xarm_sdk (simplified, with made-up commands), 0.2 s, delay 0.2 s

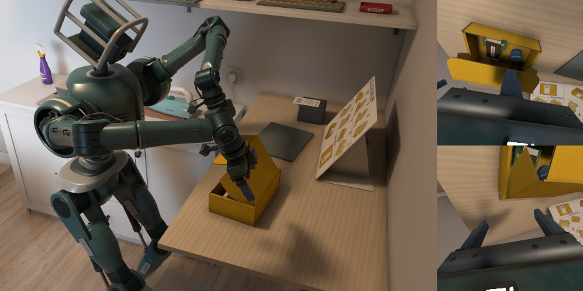R 599 -108 1092, 25 38 -89, -36 89 28, 99. L 465 59 1098, 41 0 -91, 1 100 0, 0. Base. Camera 891 -959 1726, -36 78 -51, 90 43 3
right.set_servo_cartesian([599.4, -107.6, 1092.3, 162.5, 21.1, -164.3])
right.set_gripper_position(762)
left.set_servo_cartesian([464.7, 58.9, 1098.5, -179.9, 24.4, 179.7])
left.set_gripper_position(0)
base.move(0.0, 0.0, 0.0)

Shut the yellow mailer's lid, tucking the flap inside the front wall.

right.set_servo_cartesian([608.7, -15.4, 1074.6, 156.2, 14.6, -158.1])
left.set_servo_cartesian([465.7, 59.7, 1097.3, -179.9, 24.4, 179.7])
base.move(0.3, -0.2, 0.0)
